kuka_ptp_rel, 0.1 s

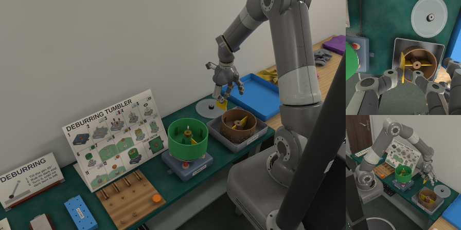R joints 13 28 -1 110 -17 46 54, 562 -146 1034, 3 -8 -100, 23 -97 8, 0, tips 0 -12 175, 30 95 176, 0 8 177, -30 96 176. Torso joints 867. Base. Camera -245 574 1812, 67 -38 -64, -50 -87 -1

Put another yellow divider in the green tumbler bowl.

PTP_REL {A1 -2.59, A2 -1.79, A3 0.10, A4 1.19, A5 -0.12, A6 0.89, A7 2.93}
